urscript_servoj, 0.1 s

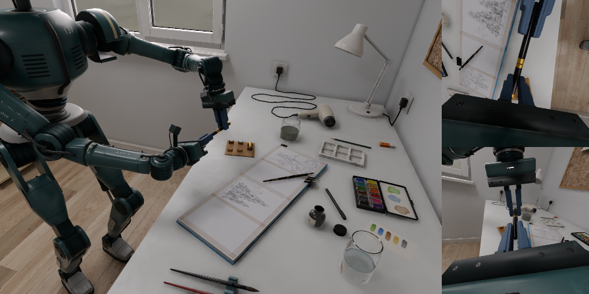R joints 44 -17 -23 38 -82 61 -121, 538 209 900, 3 100 0, 91 -3 40, 9. L joints 56 51 -52 95 -119 89 -57, 539 302 904, 28 0 -96, -96 3 -28, 12. Torso joints 378. Base. Camera 1007 -449 1368, -45 72 -53, 83 55 3
servoj([0.7631, -0.2882, -0.4044, 0.6562, -1.4226, 1.0657, -2.1146]) # right
rq_move(234) # right
servoj([0.9823, 0.8837, -0.9025, 1.6639, -2.0795, 1.5488, -0.9951]) # left
rq_move(227) # left
set_torso([0.378])
set_base([0.000, 0.000, 0.0000])

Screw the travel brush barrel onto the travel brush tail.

servoj([0.7642, -0.2812, -0.4302, 0.6610, -1.3981, 1.0538, -1.5749]) # right
rq_move(255) # right
servoj([0.9732, 0.8791, -0.8884, 1.6653, -2.0833, 1.5519, -0.9951]) # left
rq_move(255) # left
